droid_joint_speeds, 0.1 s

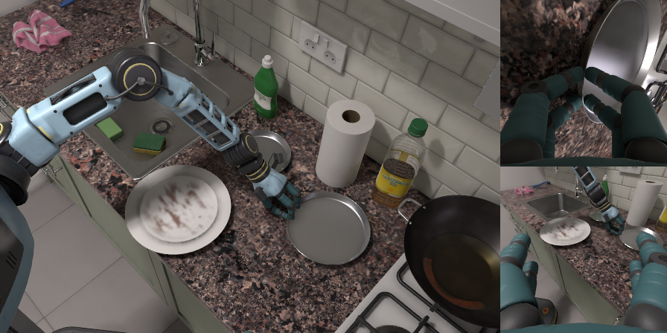R joints 46 34 -32 90 120 -77 28, 488 -45 257, -14 96 -23, 99 15 1, 112, tips 19 -66 131, 19 66 131, -19 66 131, -19 -66 131. L joints -65 140 9 80 -125 -12 69, 620 376 22, 62 -22 -76, 71 -26 66, 0, tips 18 8 131, 19 -6 130, -19 -7 130, -19 8 131. Torso joints 771. Camera 569 -248 1023, -5 60 -80, 99 11 1

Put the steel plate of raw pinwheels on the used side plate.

[0.00, 0.00, 0.00, 0.01, 0.00, 0.00, 0.00, 0.00, 0.000, 0.000, 0.000, 0.000, 0.000, 0.000, 0.000, 0.000, 0.000, 0.000, 0.000, 0.000, 0.49, 0.22, -0.42, 0.23, 0.00, -0.15, 0.28, 1.00, 0.000, 0.000, 0.000, 0.000, 0.000, 0.000, 0.000, -0.003, 0.015, 0.000, 0.000, 0.000, 0.000]
